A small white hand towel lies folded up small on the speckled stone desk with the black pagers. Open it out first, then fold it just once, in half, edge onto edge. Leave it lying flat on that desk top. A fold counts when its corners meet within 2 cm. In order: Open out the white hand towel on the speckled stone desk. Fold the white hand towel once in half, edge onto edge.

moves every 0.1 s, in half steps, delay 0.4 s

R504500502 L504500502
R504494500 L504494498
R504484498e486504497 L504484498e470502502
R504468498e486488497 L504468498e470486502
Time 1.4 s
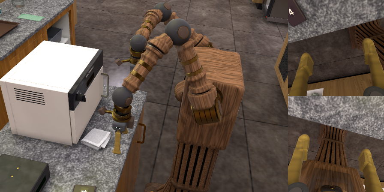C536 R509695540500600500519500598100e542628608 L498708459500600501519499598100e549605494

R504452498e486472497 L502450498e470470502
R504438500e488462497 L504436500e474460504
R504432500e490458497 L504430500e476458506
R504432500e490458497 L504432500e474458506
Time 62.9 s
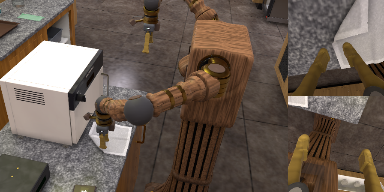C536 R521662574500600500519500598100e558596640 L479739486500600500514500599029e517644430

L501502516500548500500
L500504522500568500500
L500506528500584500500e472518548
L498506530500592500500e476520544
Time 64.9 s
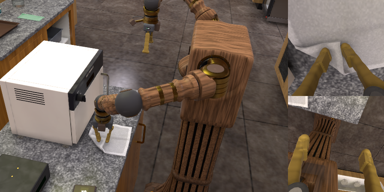C536 R521662574500600500519500598100e558596640 L476749502500600500600500495022e509649446

L498496500
L498494500498498500500
L500486500500492500500
L500478498500486500500
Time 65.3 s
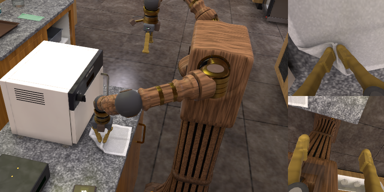C536 R521662574500600500519500598100e558596640 L475750502500600501600500495004e509650447

L502472498500484500500
L502472498500484500500
L502480498
hold
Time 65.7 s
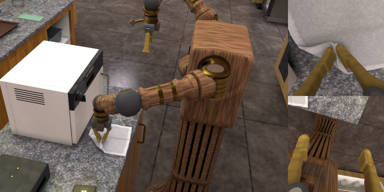C536 R521662574500600500519500598100e558596640 L474749502500600500600500496003e509649447

hold
hold
L502496496502490504500
L500494494508480505500
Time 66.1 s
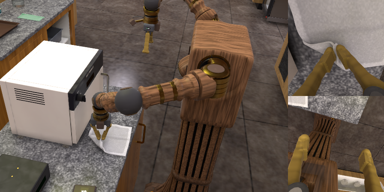C536 R521662574500600500519500598100e558596640 L473745502500600500600500504003e509647446

L493492489517462511500e512518477
L489490485523448514500
L486488481529436516500
L484490479535432511500
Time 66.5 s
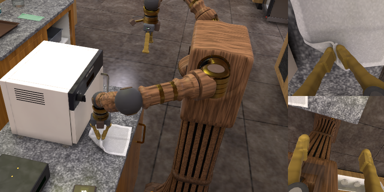C536 R521662574500600500519500598100e558596640 L473745502500600501600500507003e509647446

L484492479540434501500
L482496479547438490500
L482498479551442482500e526548470
L480500480554444475500e528558474
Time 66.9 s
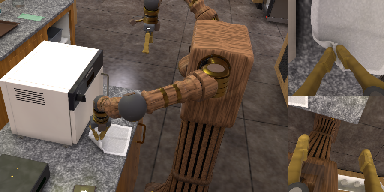C536 R521661574500600500519500598100e558596640 L471744500492599511595504530003e512647439

L480502482556446471500
L480502480554450469500
L480506480551454466500
L480508480549460462510
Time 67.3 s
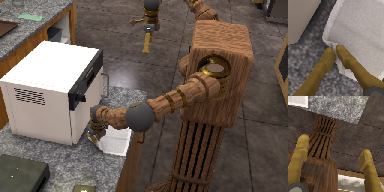C536 R521662574500600500519500598100e558596640 L468743497489594533577487563003e518650429

L482510481545466462504
L487508485541472464507
L491504489532478473500
L497500490521486482517
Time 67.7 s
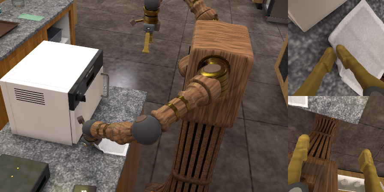C536 R521661574500600500519500598100e558596640 L464744493492583556553456573003e524658424

L501496490507492489500
L503490484494496495500
L506482473479496494500
L509474465465494495505
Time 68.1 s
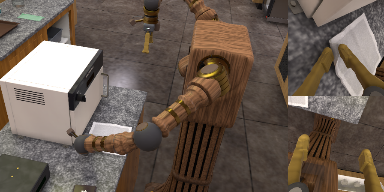C536 R521662574500600500519500598100e558596640 L461746491497570571532433567015e526666425

L521466466451494494500e474442506
L534462471441492493504
L549464482433492491500
L559470491427490492500
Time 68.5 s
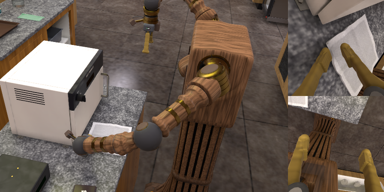C536 R521662574500600500519500598100e558596640 L461745488498573569527434570024e526665425

L568480502425488494500
L573492508429488496500e442450571
L567498511440490499500
L555502508454492498500
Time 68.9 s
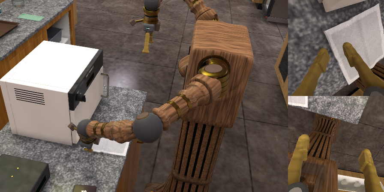C536 R521662574500600500519500598100e558596640 L466740484499590544521458588030e525653422

L535502505
L520502500486498499500
L510500499
hold
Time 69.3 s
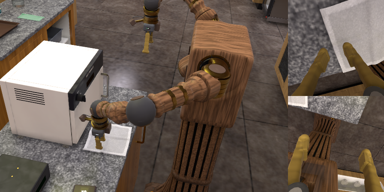C536 R521662574500600500519500598100e558596640 L476738486499600509515491598030e519642428

hold
hold
L506510500500498500500
L508522499
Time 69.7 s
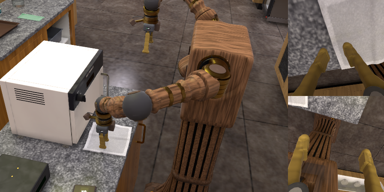C536 R521662574500600500519500598100e558596640 L479739486500600500514500599030e516640432

L510540499
L510552499498498500500
L510554499
L508548499500498500497
L506532498
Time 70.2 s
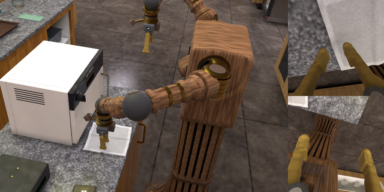C536 R521662574500600500519500598100e558596640 L479740487500600501513500599030e516641432

L506520498
Le492524519
hold
hold
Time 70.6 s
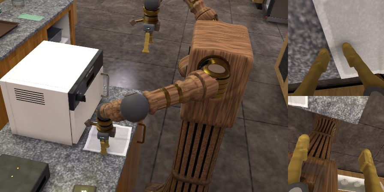C536 R521662574500600500519500598100e558596640 L480748487500600500512500599027e514645435

L506502498498500500490
L506502498498500500490
hold
L504500498
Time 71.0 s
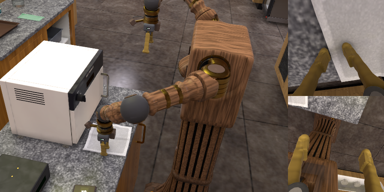C536 R521662574500600500519500598100e558596640 L480751487500600501512499599027e514647435

hold
hold
hold
hold
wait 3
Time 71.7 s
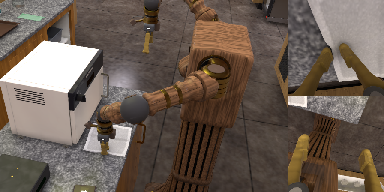C536 R521662574500600500519500598100e558596640 L480751487500600500512500599017e514647435

hold
hold
hold
hold
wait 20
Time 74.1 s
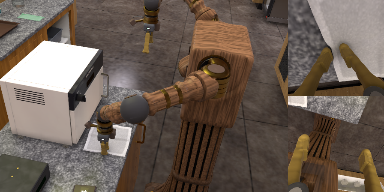C536 R521662574500600500519500598100e558596640 L480751487500600500512500599017e514647435

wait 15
L504500498498500500493
hold
hold
hold
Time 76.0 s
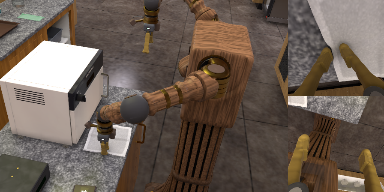C536 R521662574500600500519500598100e558596640 L480751487500600500512500599017e514647435

hold
hold
hold
hold
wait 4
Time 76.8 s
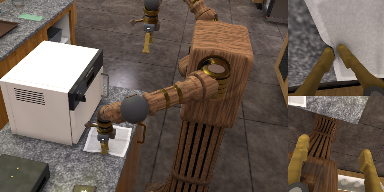C536 R521662574500600500519500598100e558596640 L480751487500600500512500599009e514647436

hold
hold
hold
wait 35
L506500498500500500496
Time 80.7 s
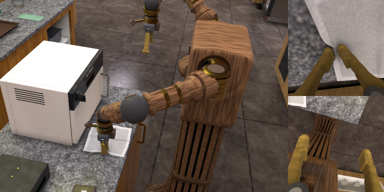C536 R521662574500600500519500598100e558596640 L480751487500600500512500599009e514647436

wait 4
L504494498496500502500
L504488500490500503500
L504476502480500504500
L504466504470500504500
L504464504468500507500
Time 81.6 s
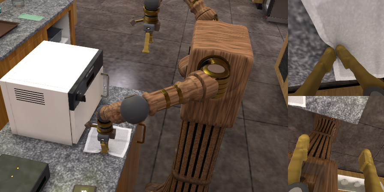C536 R521662574500600500519500598100e558596640 L480751487500600500512500599003e514647436

L504468502472500506500
L504478500482500503500
hold
hold
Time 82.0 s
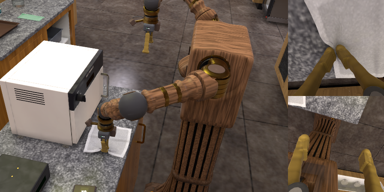C536 R521662574500600500519500598100e558596640 L480748487499600492512508599003e512645439

hold
L504498498498500500500
hold
hold
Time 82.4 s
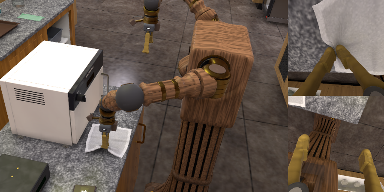C536 R521662574500600500519500598100e558596640 L480744487496598481511519597003e510641444

L504496502492500503500
L504494506482500505500
L507490511466500507500e471516587
L505486518451500510500e466520619
L508484527441500511500e468526643
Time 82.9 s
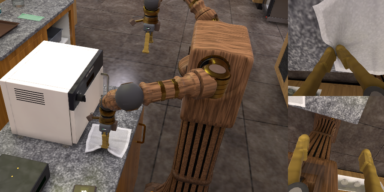C536 R521662574500600500519500598100e558596640 L480744487497598480511521597003e510641444

L509484537437500511500e474538667
L510486551439500511500e486550674
L511488565441502513500e502560672
L514492577449502510500
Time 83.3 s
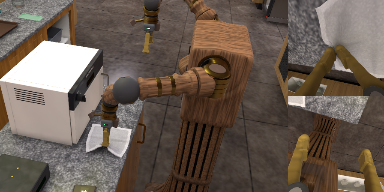C536 R521661574500600500519500598100e558596640 L480743489493592462510538592002e507641453

L515496585457502510500
L515502587464500507500
L515506585472500506500
L515510581
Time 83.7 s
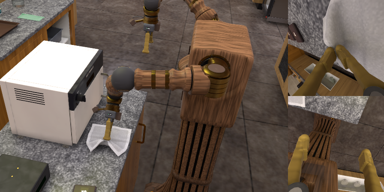C536 R521662574500600500519500598100e558596640 L481741497488574434507567574002e503645477

L514514577492500503500
L514518567500500500500
L513518555504500500500e543560557
L511516541e537552539
